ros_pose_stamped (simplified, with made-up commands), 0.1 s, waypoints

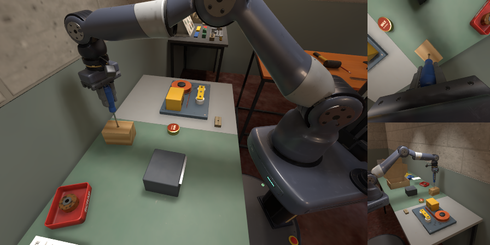R 647 -229 195, 0 1 -100, 61 79 0, 27. Base. Camera 485 276 534, -15 -72 -68, -98 17 3
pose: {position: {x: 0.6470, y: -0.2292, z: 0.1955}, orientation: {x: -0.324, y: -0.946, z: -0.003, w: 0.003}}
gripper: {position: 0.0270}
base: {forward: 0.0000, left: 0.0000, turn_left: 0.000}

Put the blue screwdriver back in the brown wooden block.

pose: {position: {x: 0.6471, y: -0.2293, z: 0.1927}, orientation: {x: -0.461, y: -0.888, z: -0.002, w: 0.001}}
gripper: {position: 0.0000}
base: {forward: 0.0006, left: -0.0001, turn_left: 0.000}
